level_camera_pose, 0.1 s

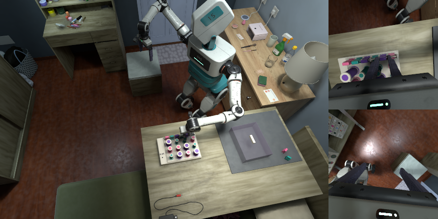R -156 1124 1169, 0 100 0, -62 0 78, 128. L 152 1283 549, -3 98 18, 98 -1 18, 33. Base. Camera 1375, -1 86 50, 100 1 0
R461781542500600500438500578128 L538821387497598518598499518033 B500500500

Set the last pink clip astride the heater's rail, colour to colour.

L538819387497598518598499518033
